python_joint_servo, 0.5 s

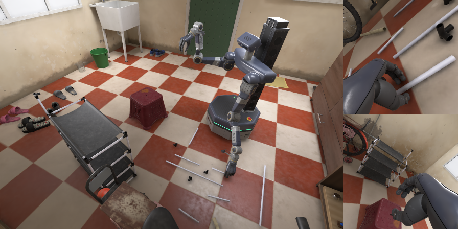R joints 20 99 -6 71 50 -115 -4, 539 -198 807, 26 14 -96, 82 48 30, 32, tips 15 23 124, 23 70 126, 6 70 125, -10 40 66, -21 39 59. L joints 38 14 48 50 20 -27 -47, 264 591 16, 2 3 -100, -56 -83 -3, 28, tips 15 -25 125, 24 -68 125, 6 -68 125, -10 -40 66, -22 -39 59. Torso joints 26. Base. Camera 859 1273 1392, -11 -73 -67, -99 14 1
right.servo_j([0.351, 1.733, -0.108, 1.246, 0.868, -2.009, -0.073])
right.gripper.move(0.032)
right.move_thumb(0.015, 0.023, 0.124)
right.move_index(0.023, 0.070, 0.126)
right.move_middle(0.006, 0.070, 0.125)
right.move_ring(-0.010, 0.040, 0.066)
right.move_little(-0.021, 0.039, 0.059)
left.servo_j([0.655, 0.239, 0.834, 0.878, 0.355, -0.473, -0.822])
left.gripper.move(0.028)
left.move_thumb(0.015, -0.025, 0.125)
left.move_index(0.024, -0.068, 0.125)
left.move_middle(0.006, -0.068, 0.125)
left.move_ring(-0.010, -0.040, 0.066)
left.move_little(-0.022, -0.039, 0.059)
torso.move(0.026)
base.move(0.000, 0.000, 0.000)

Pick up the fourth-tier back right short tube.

right.servo_j([0.351, 1.734, -0.109, 1.244, 0.868, -2.010, -0.073])
right.move_thumb(0.015, 0.024, 0.124)
right.move_index(0.023, 0.071, 0.125)
right.move_middle(0.006, 0.071, 0.125)
left.servo_j([0.656, 0.239, 0.834, 0.875, 0.357, -0.470, -0.825])
left.gripper.move(0.013)
left.move_thumb(0.015, -0.033, 0.124)
left.move_index(0.024, -0.060, 0.125)
left.move_middle(0.006, -0.060, 0.125)
left.move_ring(-0.010, -0.040, 0.067)
left.move_little(-0.021, -0.039, 0.059)
